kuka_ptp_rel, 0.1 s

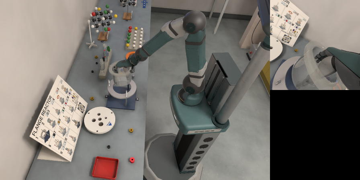R joints 35 9 137 -3 0, 421 -239 234, 0 0 -100, 82 -58 0, 78, tips 17 3 127, 19 100 126, 3 92 128. Torso joints 700. Base. Camera 496 721 1173, -11 -66 -74, -99 11 5

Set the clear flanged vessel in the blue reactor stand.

PTP_REL {A1 0.02, A2 -0.01, A3 0.17, A4 -0.29, A5 0.00}
GRIP(96.0)
